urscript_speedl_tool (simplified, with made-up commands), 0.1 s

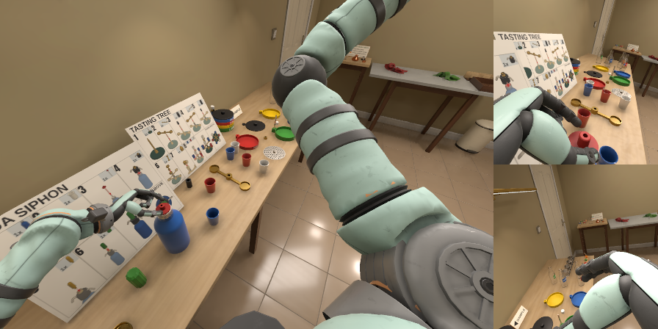R 244 26 620, -62 56 56, 66 -1 75, 81, tips 13 -10 103, 18 89 104, 3 90 105. L -222 433 309, 81 56 19, 22 1 -97, 20, tips 13 -17 104, 13 -62 106, 6 -36 58. Base. Head -32 39. Camera 644, 2 67 75, 100 -3 0

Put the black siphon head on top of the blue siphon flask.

right: speedl(in_tool([0.000, 0.000, 0.000, 0.00, 0.00, 0.00]), a=5)
right: rq_move(0)
right: set_thumb([0.000, 0.000, 0.000])
right: set_index([0.000, 0.000, 0.000])
right: set_middle([0.000, 0.000, 0.000])
left: speedl(in_tool([0.000, 0.000, 0.000, 0.00, 0.00, 0.00]), a=5)
left: rq_move(189)
left: set_thumb([0.000, 0.000, 0.000])
left: set_index([0.000, 0.000, 0.000])
left: set_middle([0.000, -0.001, 0.017])
set_base([0.000, 0.000, 0.00])
set_head([0.00, 0.00])
